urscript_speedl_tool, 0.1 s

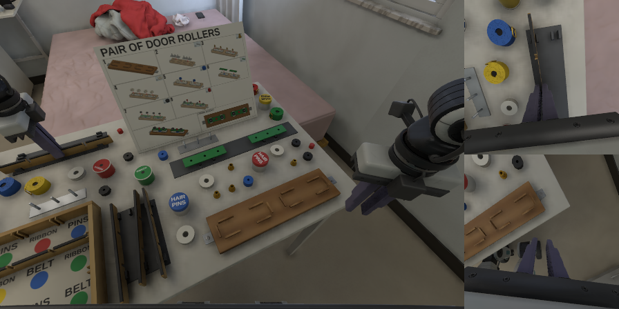R 269 413 184, 1 100 0, 97 -1 -26, 21. L -521 481 385, 0 100 0, -42 0 91, 4. Base. Head 0 52. Camera 508, 0 79 62, 100 0 0

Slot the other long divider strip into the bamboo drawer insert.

speedl(in_tool([0.000, 0.000, 0.000, 0.00, 0.00, 0.00]), a=5) # right
rq_move(213) # right
speedl(in_tool([0.000, 0.000, -0.070, 0.00, 0.00, 0.00]), a=5) # left
rq_move(254) # left
set_base([0.000, 0.000, 0.00])
set_head([0.00, 0.00])
